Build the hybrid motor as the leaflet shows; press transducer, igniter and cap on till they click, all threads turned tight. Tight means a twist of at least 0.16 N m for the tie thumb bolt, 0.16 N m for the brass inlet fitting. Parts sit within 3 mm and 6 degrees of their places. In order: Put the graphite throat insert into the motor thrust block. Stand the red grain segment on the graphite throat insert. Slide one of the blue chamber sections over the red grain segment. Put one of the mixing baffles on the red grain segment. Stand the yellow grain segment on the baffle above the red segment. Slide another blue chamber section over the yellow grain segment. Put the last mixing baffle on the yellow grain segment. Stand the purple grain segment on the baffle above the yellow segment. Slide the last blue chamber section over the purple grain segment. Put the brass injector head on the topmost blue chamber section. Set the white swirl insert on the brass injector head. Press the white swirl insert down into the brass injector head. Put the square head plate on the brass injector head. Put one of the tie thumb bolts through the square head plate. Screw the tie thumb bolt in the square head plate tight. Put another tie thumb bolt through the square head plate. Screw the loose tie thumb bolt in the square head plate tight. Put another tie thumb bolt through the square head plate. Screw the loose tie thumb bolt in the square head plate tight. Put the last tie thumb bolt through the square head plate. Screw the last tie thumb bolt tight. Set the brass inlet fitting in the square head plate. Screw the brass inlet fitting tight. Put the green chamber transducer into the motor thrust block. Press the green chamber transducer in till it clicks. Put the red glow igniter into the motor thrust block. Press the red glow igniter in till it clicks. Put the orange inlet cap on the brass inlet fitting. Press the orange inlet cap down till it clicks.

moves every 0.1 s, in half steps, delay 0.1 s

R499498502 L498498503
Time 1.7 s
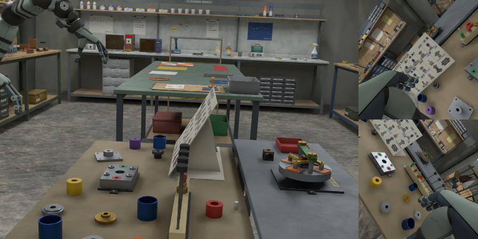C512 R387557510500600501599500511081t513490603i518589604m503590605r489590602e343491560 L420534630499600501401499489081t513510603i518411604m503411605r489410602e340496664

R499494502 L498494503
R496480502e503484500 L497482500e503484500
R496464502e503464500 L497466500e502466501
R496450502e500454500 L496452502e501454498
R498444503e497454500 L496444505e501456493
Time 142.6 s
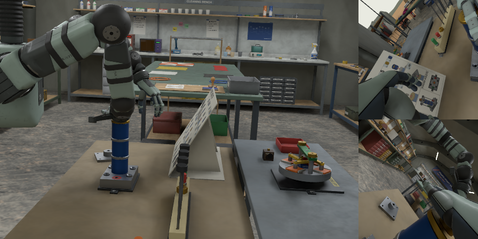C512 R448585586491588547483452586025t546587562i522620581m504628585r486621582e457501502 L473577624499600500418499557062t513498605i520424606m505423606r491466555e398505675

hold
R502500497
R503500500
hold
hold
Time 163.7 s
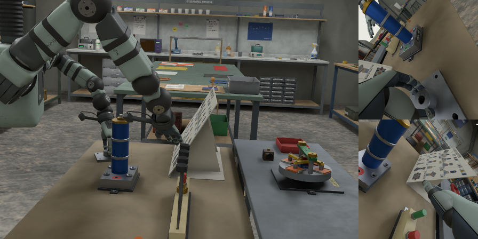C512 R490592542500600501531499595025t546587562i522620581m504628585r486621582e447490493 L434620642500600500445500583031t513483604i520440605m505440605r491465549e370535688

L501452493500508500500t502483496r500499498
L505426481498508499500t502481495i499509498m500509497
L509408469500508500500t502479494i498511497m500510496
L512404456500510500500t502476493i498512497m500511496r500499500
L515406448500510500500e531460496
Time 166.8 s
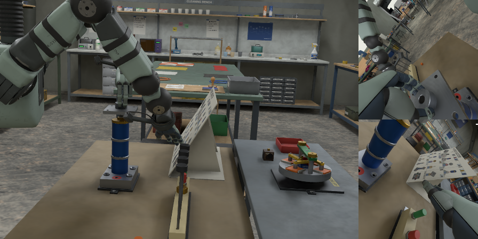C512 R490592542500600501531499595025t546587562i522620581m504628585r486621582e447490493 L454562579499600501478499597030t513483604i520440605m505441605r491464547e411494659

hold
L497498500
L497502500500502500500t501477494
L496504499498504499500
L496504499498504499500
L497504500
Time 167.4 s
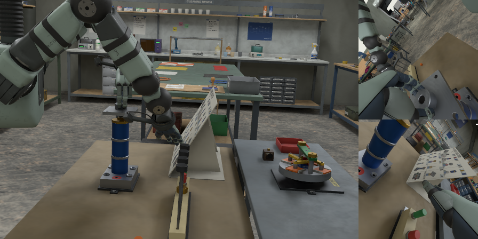C512 R490592542500600501531499595025t546587562i522620581m504628585r486621582e447490493 L453563579500600500479500598030t513483604i520440605m505441605r491464547e411494659

L497506500
L497506500
L497508500
L497508500
L497508500
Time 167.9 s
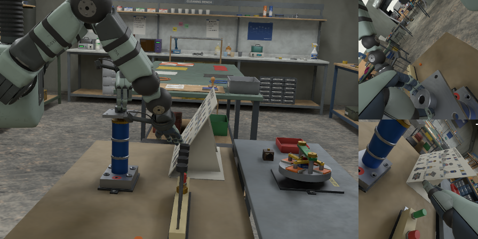C512 R490592542500600501531499595025t546587562i522620581m504628585r486621582e447490493 L453565579499600500480500598030t513483605i520440605m505441605r491464547e412495659

L497506500
L498506499
L498508499
L497508500
L497506500
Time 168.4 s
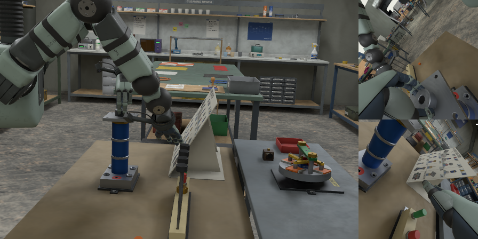C512 R490592542500600501531499595025t546587562i522620581m504628585r486621582e447490493 L454568579500600500480500598030t513483605i520440605m505441605r491464547e413496659

L497504500
hold
hold
Rt503499501i499499502m500499502
Rt516484510i496492509m499483514r500493506
Rt518460525i493481517m499439518r501460519
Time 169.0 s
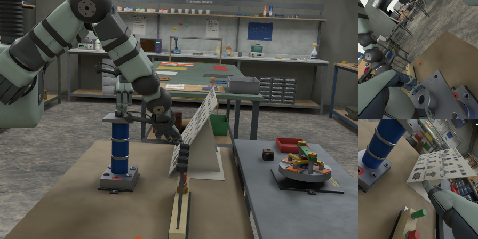C512 R490592542500600501531499595025t547587563i522620581m504628585r486621582e447490493 L454569579500600500480500598030t513483605i520440605m505441605r491464547e413497659

Rt500436537i492473519m501414490r504424504
Rt465423534i494476514m502428464r506423472
Rt451436519m503465460r505451456
Rt463460505r503485466
Rt483481497m500499493
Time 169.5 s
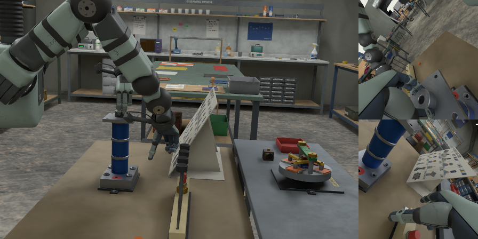C512 R490592542500600501531499595036t545518604i513593602m505539576r490540579e447490493 L454569579500600500480500598030t513483605i520440605m505441605r491464547e413497659

Rt491493498r500500496
Rt494497499
hold
hold
hold
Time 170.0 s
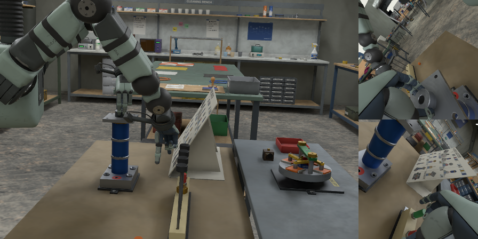C512 R490592542500600501531499595061t513489603i513589603m505537563r492534556e447490493 L454569579500600500480500598030t513483605i520440605m505441605r491464547e413497659

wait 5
L497498500
hold
hold
hold
hold
L497498500
hold
hold
hold
R505482484500502500500t500502501i500491502 L497502500t501485496i499508498m501507497
R513466464500506500500t500506501i500488502 Lt500496500i500502500m500502500
R522448446500508500500t500509501i500486501 Lt500501500i500499500m500499500
R528436433500508500500t500510500i500488500
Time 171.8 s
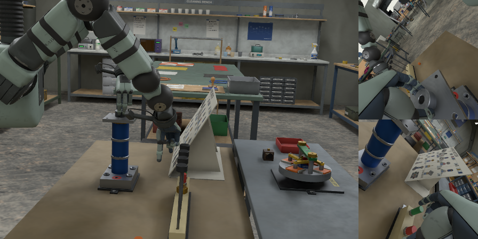C512 R491590540500600501532499595058t513490604i513585605m505537563r492534556e445488491 L454569579500600500480500598031t513483604i520440605m505440605r491464547e413497659

R533430426500508500500t500511500i500489500 Lt501500500i500499500m500499500
R532434428500506500500t500511500i500494500 L497496500t500501500i500499500m500499500
R528442436500506500500t500506500i500495500 L498476503t500503500i500496500m500496500
R523454445500508500500t500505500 L497454508t500507500i500493500m500492500r500501503
R516472457500508500500t500503500 L496440530t500508500i500491500m500490500r500501504
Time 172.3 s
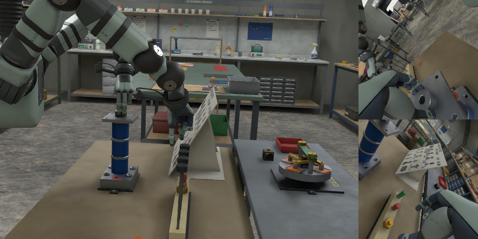C512 R500573520500600502539499592033t513507604i513568605m505537563r492534556e436484481 L453567579499600500480500598036t512486605i520437605m505438605r491464547e413496659

R510486472498506499500t500504500 L495436557t500505500i500494500m500493500r500501504
R504496488t500502500i500497500m500500499 L494448582m500497500r500501504
Rt500507500i500492500m500500498r500500498 L492466593r500501504
Rt500502500i500501500m501500500r500500499 L493482599
Rr500499500 L493492599r500501502
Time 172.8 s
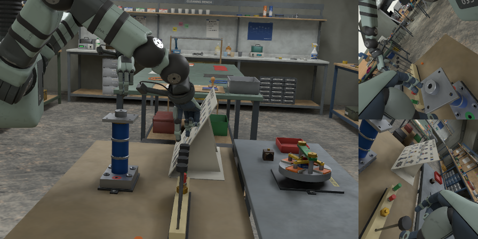C512 R503569513500600501543499590027t513511604i513564605m505537562r492534555e434484479 L453554595500600500480500598052t512493605i520429605m505429605r491465553e399494667

Rm500500501r500500501 L493500599e460524532
L493506599
L494518597
L494528592
L493538576
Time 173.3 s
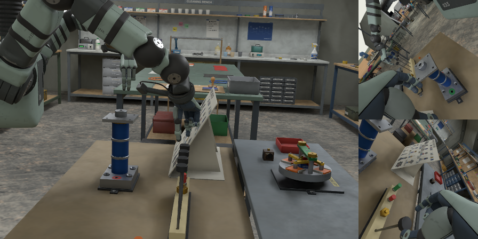C512 R503569514500600501543499590027t513513604i513567605m505537562r492534556e434484479 L452554621500600499480501598052t512493605i520429605m505429605r491466555e387500676

L495542555
L496538530
L497530513
L498516503503500500500
hold
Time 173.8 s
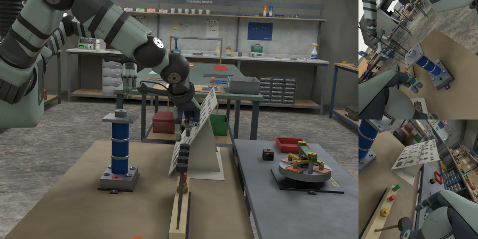C512 R503569514500600501543499590027t513512604i513567605m505537562r492534556e434484479 L451564634499600499480500598052t512493605i520429605m505429605r491466555e384504679

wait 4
L498498499
hold
hold
hold
R501508498t500504500i500497500
R504518495t500505500i500495500
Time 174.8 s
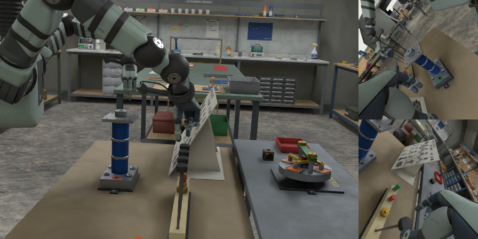C512 R503569514500600501543499590027t513512604i513567605m505537562r492534556e434484479 L452565634500600500480499598052t512493605i520429605m505429605r491466555e384504679

R504524495502500501500t500505500
R501526498t500504500i500496500
R498522499500500500500t500504500i500496500
R497514500i500496500
Rt500504500i500496500
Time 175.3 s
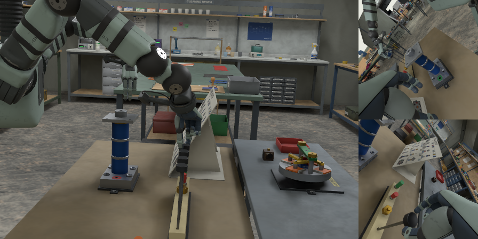C512 R504575513499600501543499590019t513518604i513562605m505537562r492534556e438487479 L452565634499600500480499598052t512493605i520429605m505429605r491466555e384504679

R497500500t500504500i500496500
Rt499504500i499496500
Rt499502500i499498500
Rt500505499i500495499m500500499r500500499
Rt501510497i502489497m500500497r500500497
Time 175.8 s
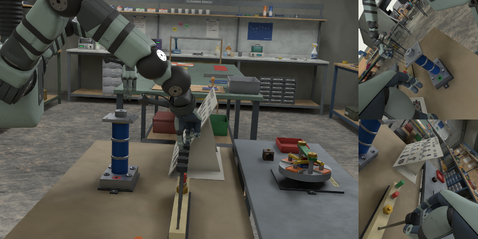C512 R504576513500600501543499590013t513522605i513558605m505537562r492534556e438488479 L451565634500600500480499598052t512493605i520429605m505429605r491466555e384504679

Rt502515495i503485495
Rm500500497
Rt501515496i502485496m500500497r500500498
Rr500500498
Rm500500497r500500498
R497494500r500500498
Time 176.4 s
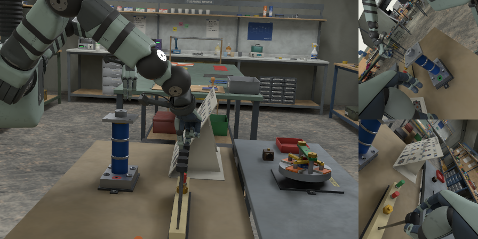C512 R504576513500600501543499590011t513523604i513556605m505537557r492534551e438488479 L452565634500600500480499598052t512493605i520429605m505429605r491466555e384504679

R498476499
R498450499500498500500i502485495m500500498r500501498
R496422499500496500500
R494402501
R498394503498498499500m500501498r500501498
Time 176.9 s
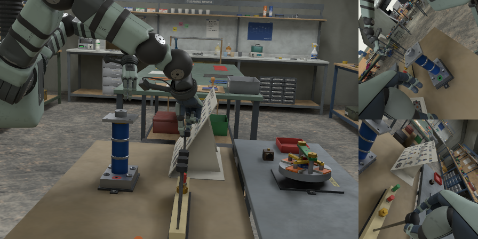C512 R504564513500600501541499591011t513523604i513556605m505537554r492535549e434484479 L452565634499600500480499598052t512493605i520429605m505429605r491466555e384504679

R496398512498496499500
R493414538
R491428567500498500500
R489442585500498500500
R485450593500496500500
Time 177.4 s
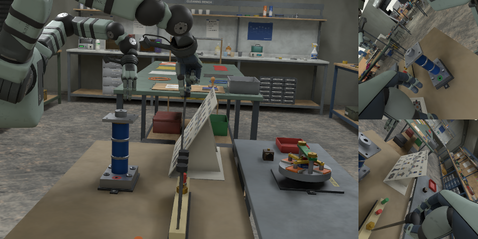C512 R503541523500600501539499592011t513523604i513556605m505538553r491536547e427477483 L452565634500600501480499598052t512493605i520429605m505429605r491466555e384504679

R479454593500496500500
R475456590
R466456585501498498500 L497498498
R454454581501496498500
R441452571
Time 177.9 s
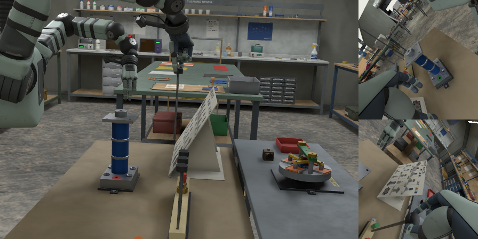C512 R497529547500600500536500593011t513523604i513556605m505538553r491536547e424472493 L452565634499600500480499598052t512493605i520429605m505429605r491466555e384504679

R432454561500496500500
R425458550e464486497
R424462542500498500500e480500467
R419464535500498500500e495512448
R414466531500496500500e500514454
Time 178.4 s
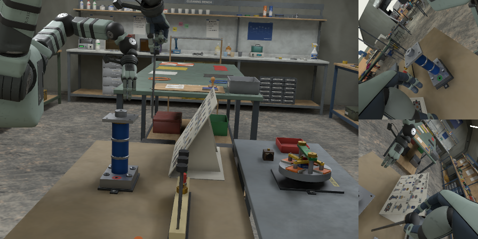C512 R479518563501600500534500594011t513523604i513556605m505538553r491536547e415468494 L451565634500600500480500598052t512493605i520429605m505429605r491466555e384504679

R419482528e504512470
R433504526500498500500e511510480
R458520518500498500500e520512485
R483526505500496500500e527514488
R497520498e521512493
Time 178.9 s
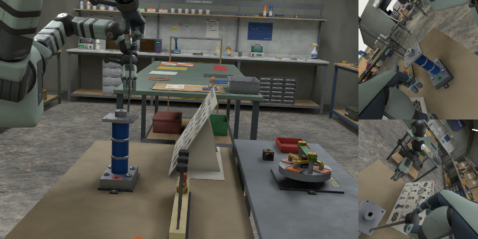C512 R462517570501600500531500595011t513523604i513556605m505538553r491536547e417472485 L451565634500600500480500598052t512493605i520429605m505429605r491466555e384504679

Rt502515495e511504499
hold
hold
R499506502
R503510502e516506502
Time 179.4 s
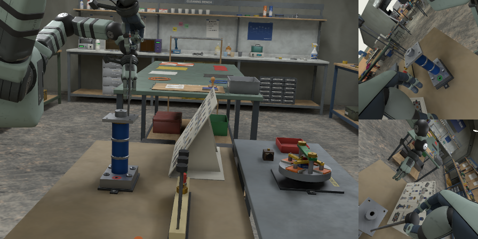C512 R462519569501600500531500595011t514523604i513556605m505538553r491536547e419473484 L451565634500600500480500598052t512493605i520429605m505429605r491466555e384504679

R504508501e516508502
R501502498
hold
hold
hold
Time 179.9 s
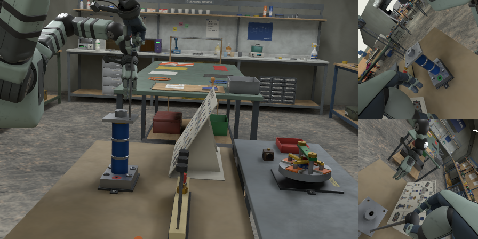C512 R463521570501600500531500595011t514523604i513556605m505538553r491536547e421474484 L452565634500600500480500598052t512493605i520429605m505429605r491466555e384504679

hold
R500500497
R502502497
R501506498e514506498
R500508497e518510496
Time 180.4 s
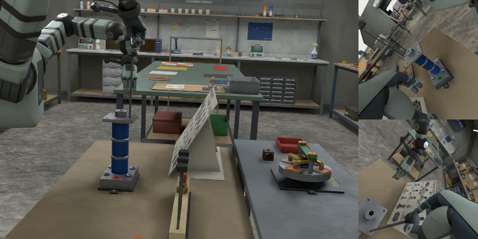C512 R464521570501600500531500595011t514523604i513556605m505538553r491536547e421474484 L451565634500600500480500598052t512493605i520429605m505429605r491466555e384504679

R500510497e517510498
R497510498e514508498
R497508498e511506499
hold
hold
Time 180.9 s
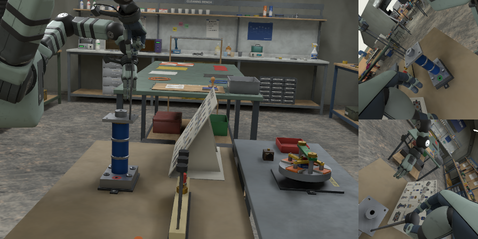C512 R464524570501600500531500595011t514523604i513556605m505538553r491536547e425476483 L451565634500600500480500598052t512493605i520429605m505429605r491466555e384504679

hold
hold
R497506498501486498500
R494518498501472498500
R492532497501464498500
R494542495502464497500
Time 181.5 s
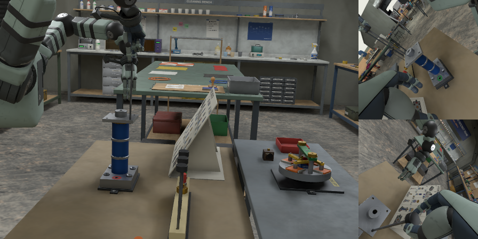C512 R463526570502600500521499598011t514523604i513556605m505538553r491536547e427478482 L451565634500600500480500598052t512493605i520429605m505429605r491466555e384504679

R492546494502464497500
R494550495502464497500
R495550496501464498500
R497550498500464500500
R498550499500464500500
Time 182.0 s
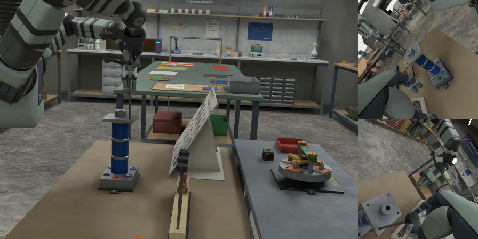C512 R462540569504600503485498599011t514523604i513556605m505538553r491536547e433483481 L451565634500600500480499598052t512493605i520429605m505429605r491466555e384504679

R498552499500464500500
R497552498500464500500
R498550499501464498500
R498546499501464498500
R498540499500466500500
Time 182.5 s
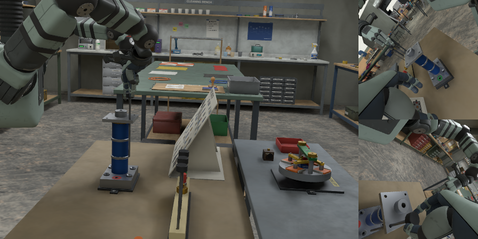C512 R462554570503600504453498588011t514523604i513556605m505538553r491536547e441487485 L451565634500600500480500598052t512493605i520429605m505429605r491466555e384504679

R497530498500466500500
R498520499500470500500e520510526
R497510498500482500500e513508516
hold
hold
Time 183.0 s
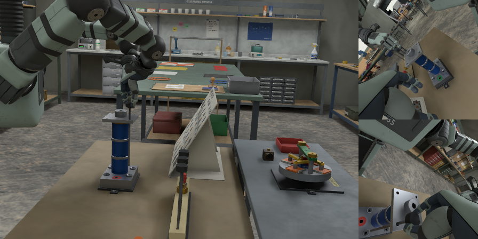C512 R462560570502600505434498575011t514523604i513556605m505538553r491536547e446489491 L452565634500600500480500598052t512493605i520429605m505429605r491466555e384504679

hold
hold
R501506498497500500500
R501516498496500499500
R500528500
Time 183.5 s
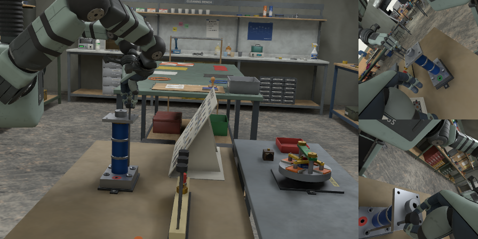C512 R462561569502600504433499575011t514523604i513556605m505538553r491536547e446489492 L451565634500600500480500598052t512493605i520429605m505429605r491466555e384504679

R498536499
R497530498
R497518498
R498508499500500500500
R498504499
